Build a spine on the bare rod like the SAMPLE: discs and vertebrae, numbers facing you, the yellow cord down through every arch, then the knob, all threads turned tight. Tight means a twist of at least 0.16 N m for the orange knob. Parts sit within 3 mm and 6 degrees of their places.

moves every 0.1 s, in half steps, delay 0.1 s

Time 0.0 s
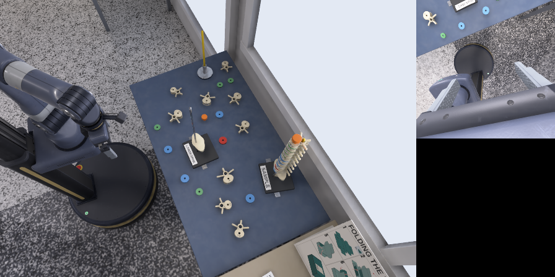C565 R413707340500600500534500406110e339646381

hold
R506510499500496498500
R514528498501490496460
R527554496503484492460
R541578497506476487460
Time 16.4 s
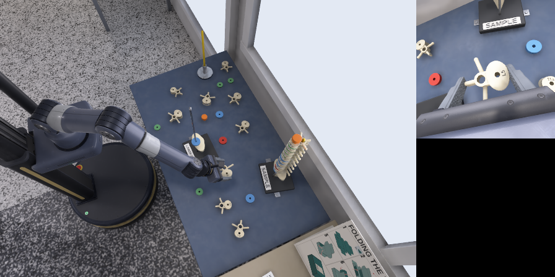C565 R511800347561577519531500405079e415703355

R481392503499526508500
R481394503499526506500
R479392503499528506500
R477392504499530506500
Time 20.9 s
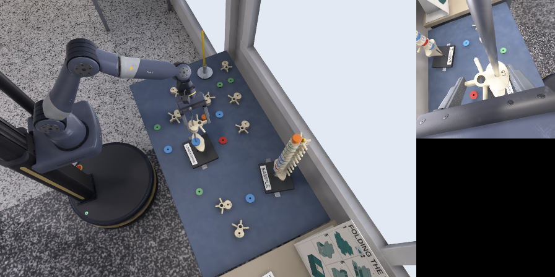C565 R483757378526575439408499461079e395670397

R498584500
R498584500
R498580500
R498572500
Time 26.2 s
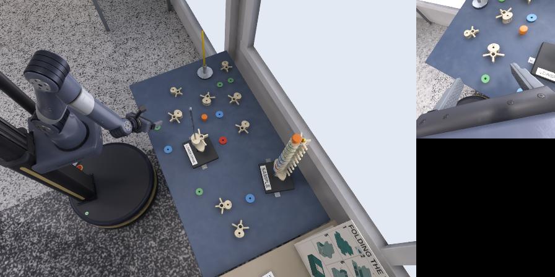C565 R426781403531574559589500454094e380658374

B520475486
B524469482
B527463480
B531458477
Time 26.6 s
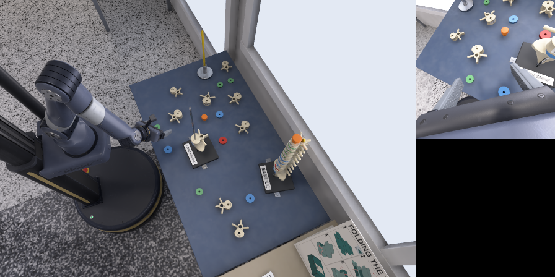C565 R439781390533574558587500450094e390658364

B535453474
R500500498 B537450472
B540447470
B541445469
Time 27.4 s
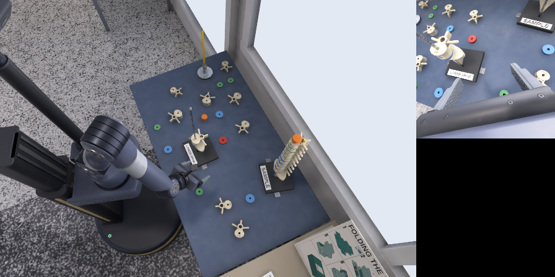C565 R484781335543574551577500436094e430658320

B539448471
B536451473
B533455475
B530460477
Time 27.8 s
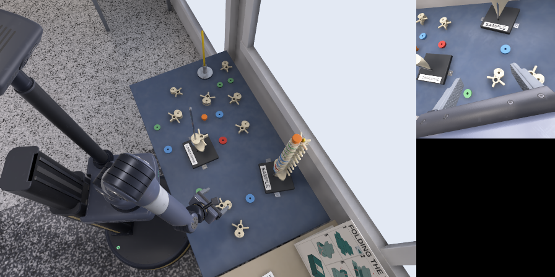C565 R503781305547574548571500430094e448658294

B526466481
B521472484
B516479488
B511486492
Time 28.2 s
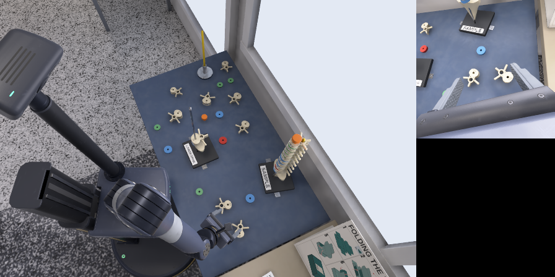C565 R513781285549574545567500426094e459658276

B506492495
hold
hold
hold
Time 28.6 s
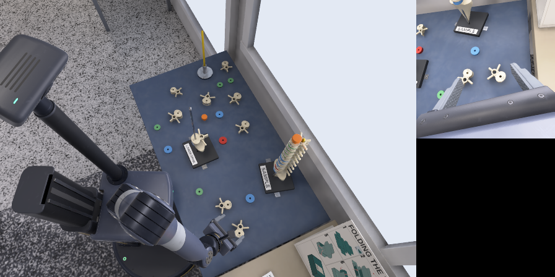C565 R515781281550574544566500425094e461658271

hold
hold
R497504520500488500500
R495508544500474500465
R492514572498456502500
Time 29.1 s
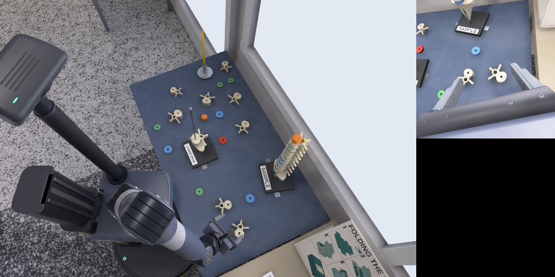C565 R514781283548574546569500427094e462658271

R489518595498442502500
R487520605498436502500
R487522607498432502500
R487520605498434502500
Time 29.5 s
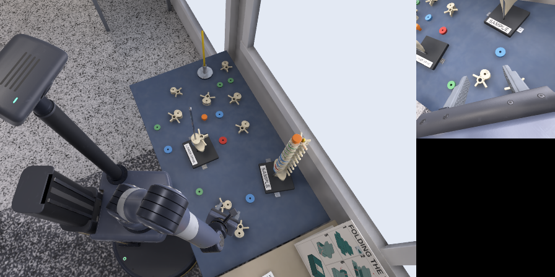C565 R512785302526576560591500459062e470661277

R487520605498434502500
R487520603496434499500
R489520604496434499500
R489518604498434500500
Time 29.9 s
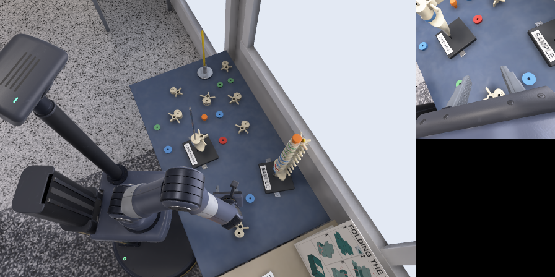C565 R509790325494578563600500509059e480666290

R492520602498434498500
R494520598498436498500
R496520601498434498500
R498518599500434500500
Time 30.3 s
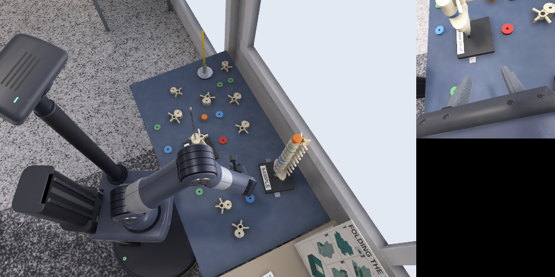C565 R508794347466579551584500555059e488673308

R503518594500436500500
R509520593502434500500
R513522593504434503500
R518522590503434505500
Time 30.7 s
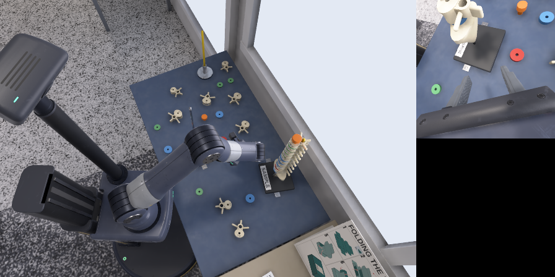C565 R508799368446579528547501588059e492686328

R520522586503436507500
R520522578503442509500
R518524564501452506500
R509524542501468504500
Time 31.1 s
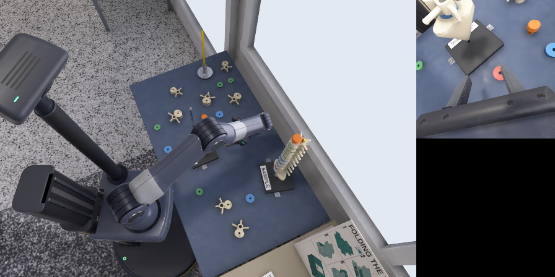C565 R512804387435576500501501600059e494710346

R500522524502480502500
R499512508
hold
hold
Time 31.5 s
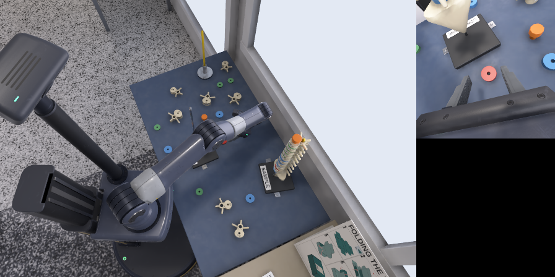C565 R513809393434574488483500599059e494726352

R500498500500500500500
hold
hold
hold
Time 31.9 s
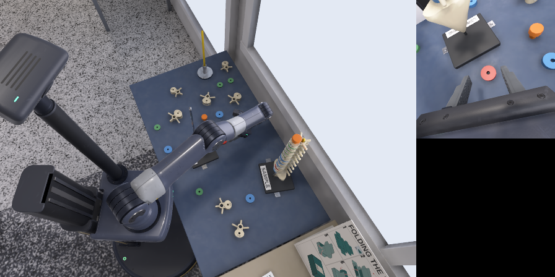C565 R513809393434574488483500599059e494726352

hold
R498496498
hold
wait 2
R490510496
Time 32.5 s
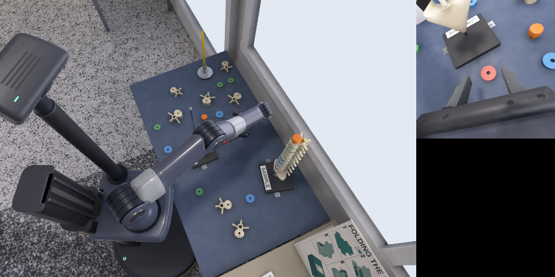C565 R513809393434574488483500599059e494726352

R480524497
R474536496
R474542496
R479542494
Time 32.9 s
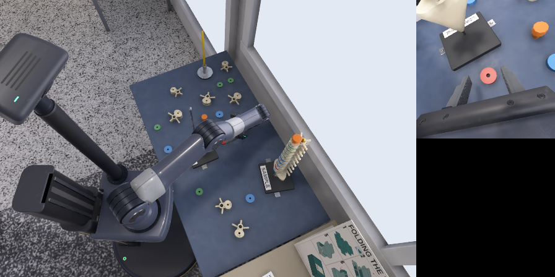C565 R510814393434574488483500599059e493726353

R484538497
R492528499
R496518497
R498508498
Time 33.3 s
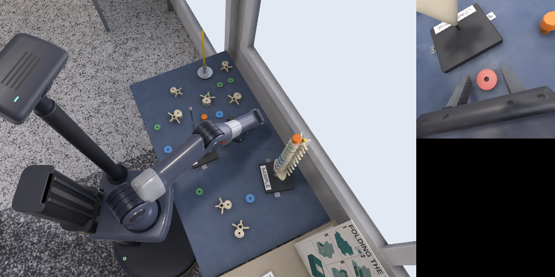C565 R507822392434574488483500599059e493730354

hold
hold
R498498498500500500460
R498498498500500500460
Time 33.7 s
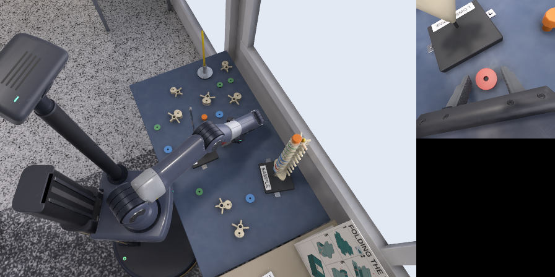C565 R507823392434574488483500599059e493731354

R498498498502500500460
R498498500502500500460
R498498500500500500490
R498498498500500500490
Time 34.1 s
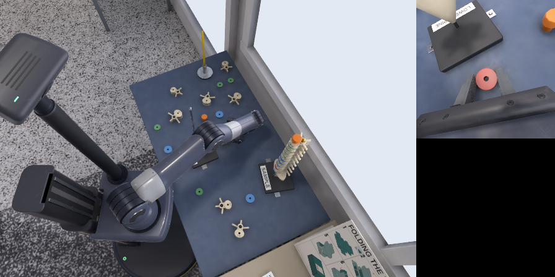C565 R507823392434574489483500599039e493731354

R498498498500500498490
hold
R498498500500500500500
hold
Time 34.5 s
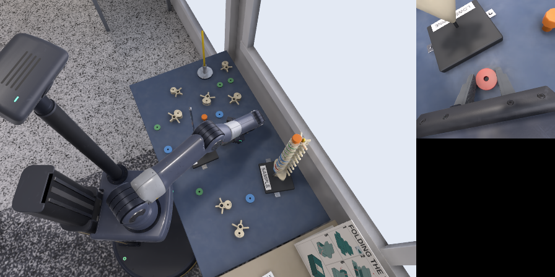C565 R507823392434574489483500599039e493730354

hold
hold
hold
R498478498
R498454498500502500500
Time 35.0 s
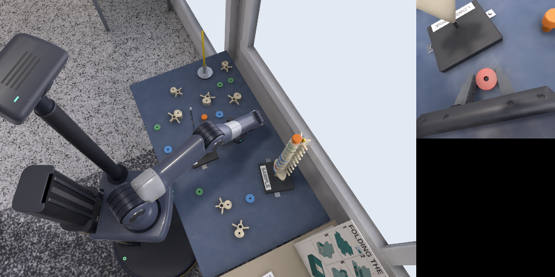C565 R507823392434574489483500599039e493730354

R497422495500506500500
R493400493500510500500
R489388490500512500500
R487388490500512500500
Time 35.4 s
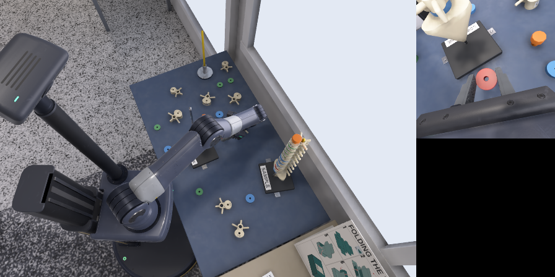C565 R506805392434574493489500599039e492716352

R485386490500514500500
R486386488500516502500
R486388486500516502500
R486386486500516500500
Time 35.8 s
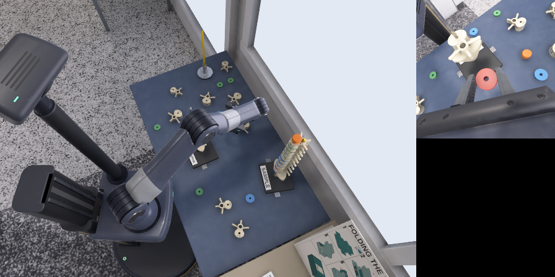C565 R504782389433574500500500600039e487695346

R482386487500516500500
R482390487500516502500
R482390487500518502500
R480388485500518500500
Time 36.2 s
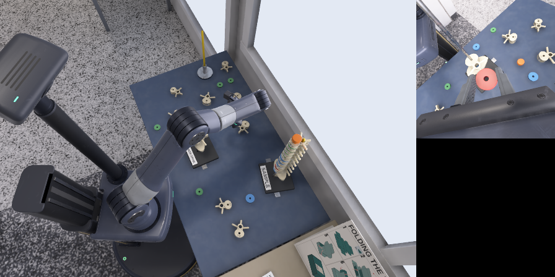C565 R501757387434574509513500599039e479678337

R476388484500518500500
R474390486500518500500
R470394485500518500500
R464394484500518500500
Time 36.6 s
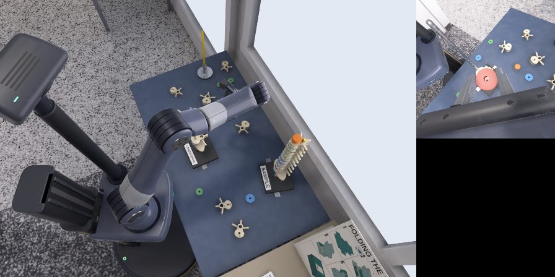C565 R496734384436575518526500596039e469665328

R452400482500522502500
R440410482500524502500
R432432483500522502500
R434454485502518500500
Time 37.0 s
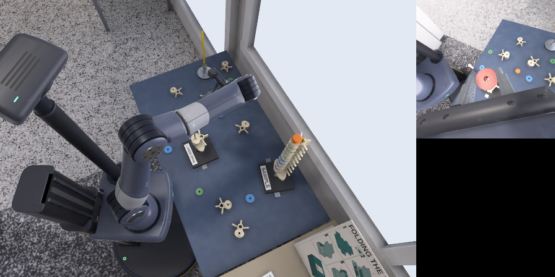C565 R485714381439574528542500591039e455654317

R449482488502514500500
R467500493500508500500
R485506495
hold
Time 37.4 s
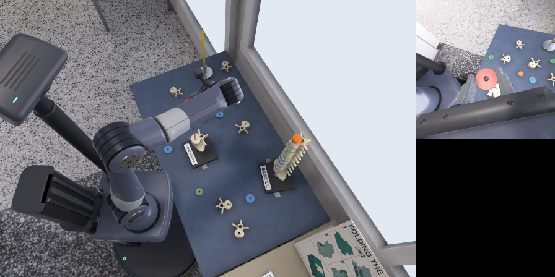C565 R475711379442574533550500587039e443649310

R500498498500502500500
hold
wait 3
R499500496
hold
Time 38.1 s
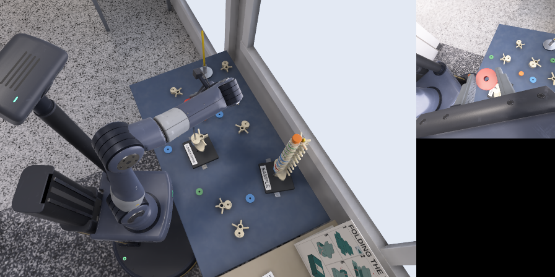C565 R475711379442574534551500586039e443649310

R500500498
hold
hold
hold
R499508496
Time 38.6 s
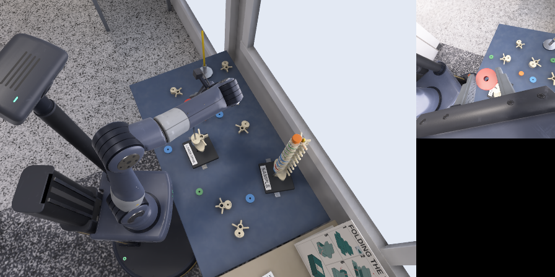C565 R475711379442574534551500586039e443649310

R499520494
R499524496
R498524498
R500538498
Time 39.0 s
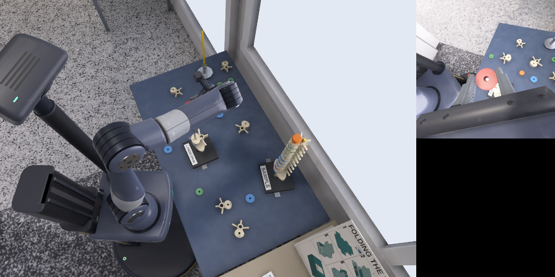C565 R475714378442574534551500586039e443649310

R500554498
R500566498
R498574498
R498580498
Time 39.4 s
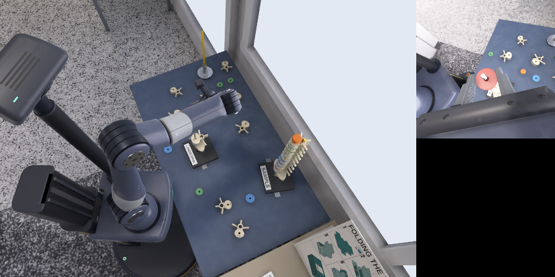C565 R475725378442574534551500586039e446650312

R498580498
R500578498
R500578498
R498578498
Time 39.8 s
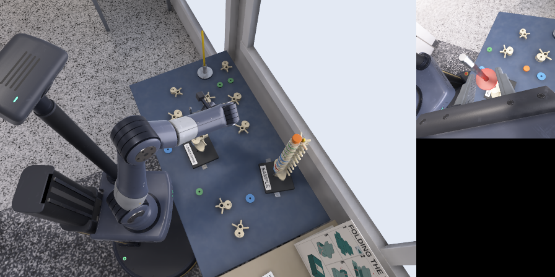C565 R475743378442574534551500586039e452653316

R498578498
R500578498
R500576498
R498576498
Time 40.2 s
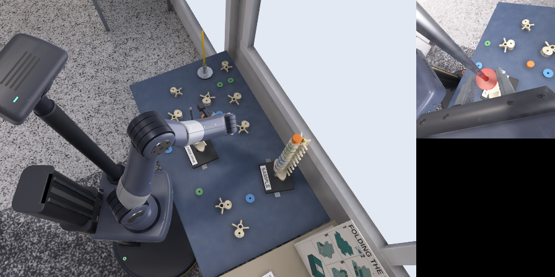C565 R475760378442574534550500586039e460658322

R498574498
R499566496
R501554496
R500538498
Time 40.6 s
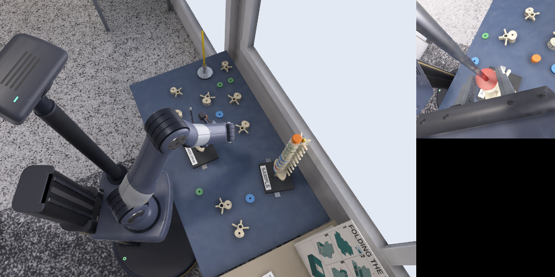C565 R475776378442574534551500586039e468665328

R498524498
R498512498
hold
hold
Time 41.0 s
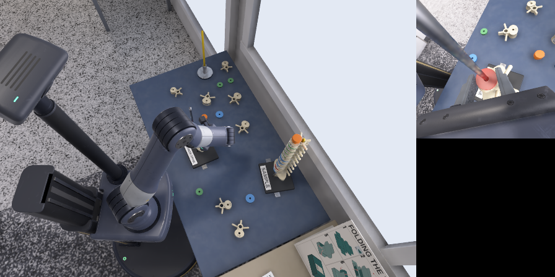C565 R475783378442574534551500586039e472668331

R498498498
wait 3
R500500498500500500515
R502496498
R509482493
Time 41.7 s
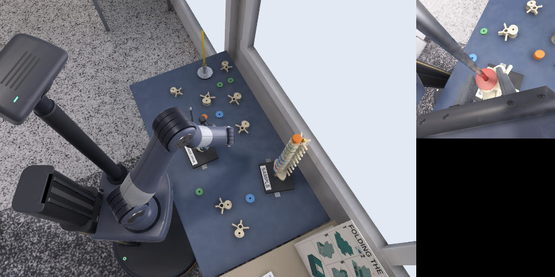C565 R475783378442574534551500586046e472668331

R514462488500502500500
R515434484500512498500
R513410484499524496500
R504396488495534495500
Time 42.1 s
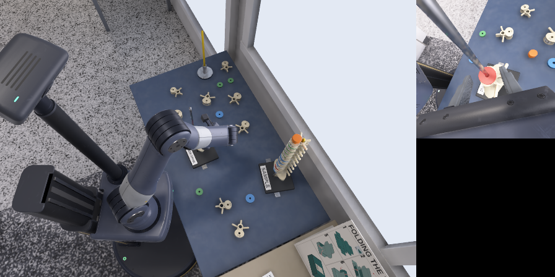C565 R478772376445575537556500583054e468664326

R497392495493540495500
R491392503493544493500
R491392507493548493500
R490396515493554495500
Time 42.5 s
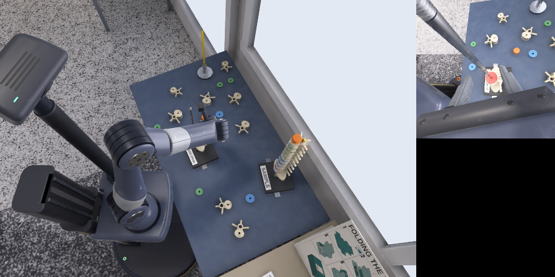C565 R478749376463580548579500562054e448651312

R490400523490558496500
R491412533490560496500
R493426541490560498500
R492444547490562500500
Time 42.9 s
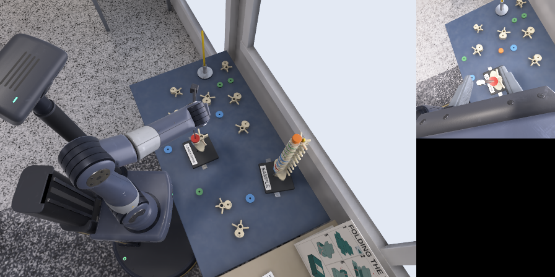C565 R476729382488584553597500523054e427646299

R489464553492564501540
R487486555496566501540
R483506554498564502539
R479526553498564502500
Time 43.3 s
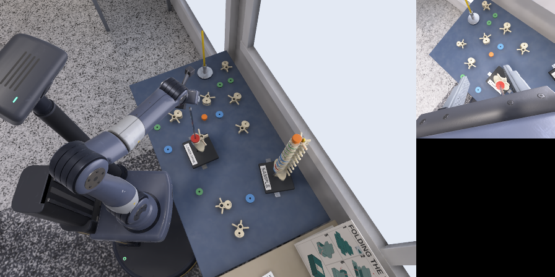C565 R474723393512587547597500476074e424646296

R477538553500566500500
R474552550502566500500
R472562548502564500500
R471572544504564499500
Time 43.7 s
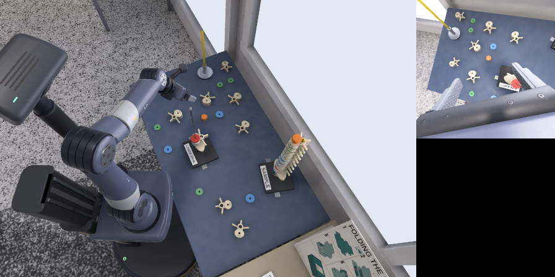C565 R468733405532588536575499434099e427646307

R469578542505564497500
R467584539505564495500
R467588539503564492500
R468588535503562492500
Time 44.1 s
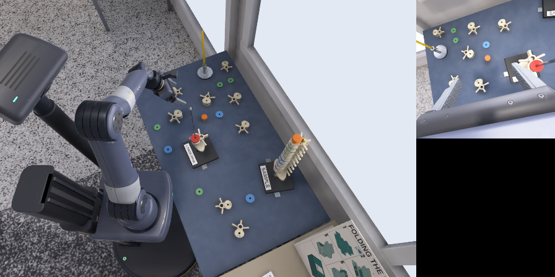C565 R461750414549586518536499407099e427652329

R467590531503560492500
R467592529501558492500
R467594529502558490500
R467594527500556490500
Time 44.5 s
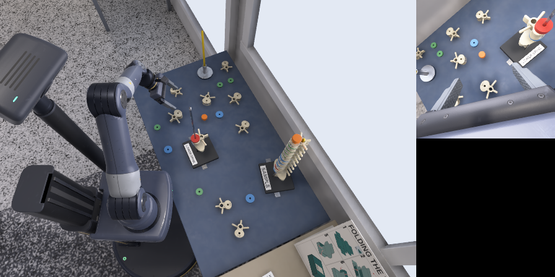C565 R453770422557582494492499400099e422667355

R467594527497554491500
R470594525497554491500
R472594524497552491500
R476586520497546493500
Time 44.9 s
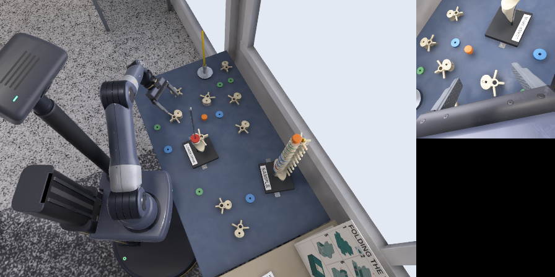C565 R446791428556577469452499412099e419692375

R481574515497536495500
R489554506499524496500
R496536501498514498500
R500516500
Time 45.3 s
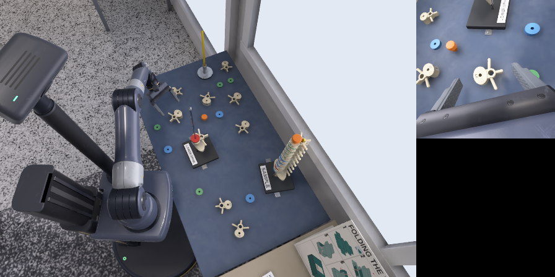C565 R443805430549574454432500426099e418716384

R502506498
hold
hold
hold
hold
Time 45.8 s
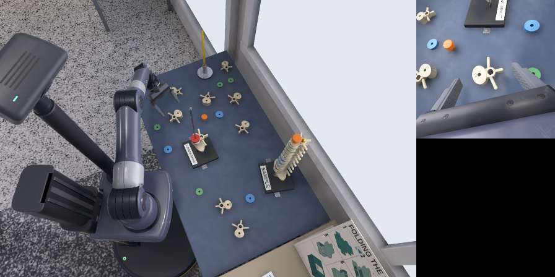C565 R443807430549574454431499427099e419719385

R507512493
R512526486
R517540481
R517546481
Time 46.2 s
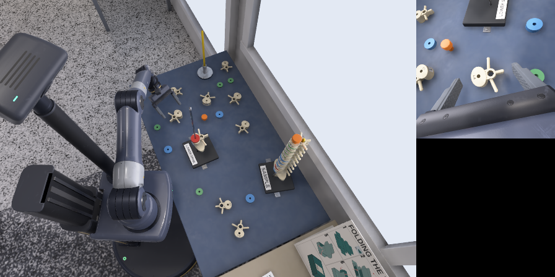C565 R444811429549574454432499427099e419720385

R517546484
R512538488
R505530493
R501520496
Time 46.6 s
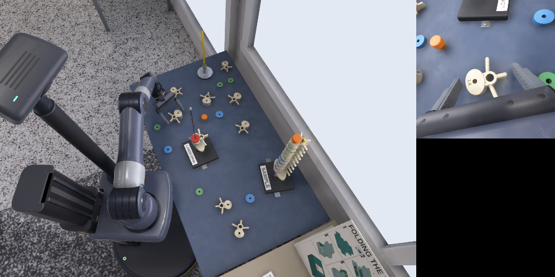C565 R448820426549574453431499427099e421724386

R500510498
hold
hold
R500498498502500500460
R500498498502500500460
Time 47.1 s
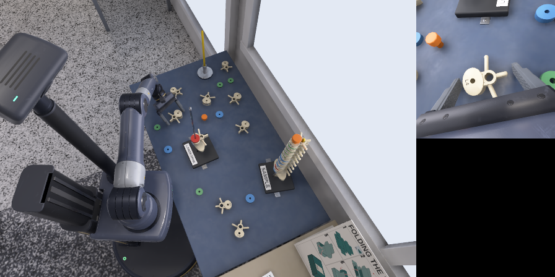C565 R448822426549574454432499427099e421726386

R500498498500500500460
R500500498500500500460
R500500498500500500460
R500500498500500500490
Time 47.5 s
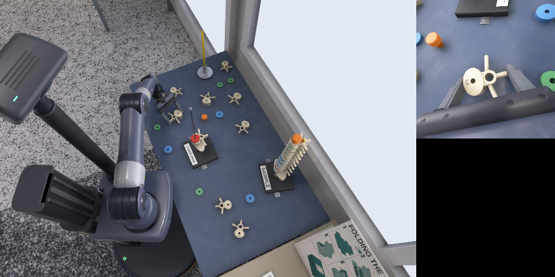C565 R448822426549574454431500427079e421726386

R500500498500500500490
R500500498500500500490
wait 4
R503480496500498502500
R505458497500492502500
R511428496504480503500
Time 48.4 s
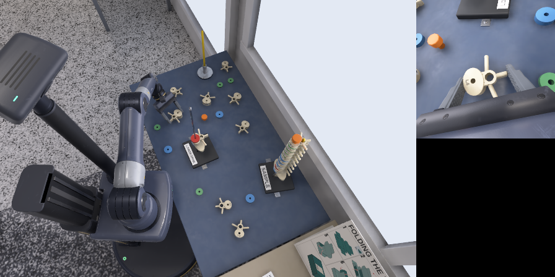C565 R448820426549574455432499426079e421724386

R518406491505466505500
R526394488505456507500
R531396487503448507500
R532398487503442509500
